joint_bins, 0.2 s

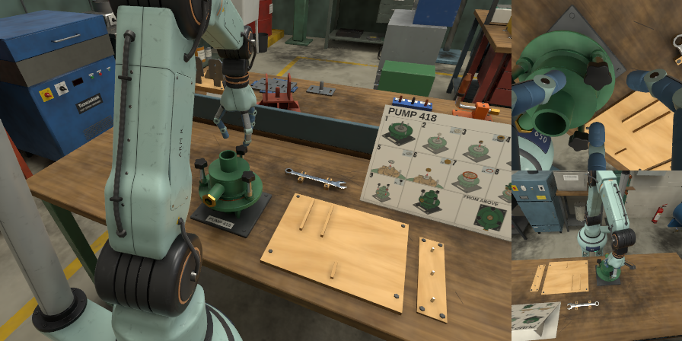R joints -13 13 100 -2 60 84, 448 105 211, 0 1 -100, 34 -94 0, 65, tips 0 -41 147, 35 20 147, -35 20 146. Torso joints 273. Base. Camera -199 -261 653, 71 35 -61, 43 -90 -2

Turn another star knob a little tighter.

128 116 126 128 142 128 117 128 128 128 128 128 128 128 128 128 128 128 128 128
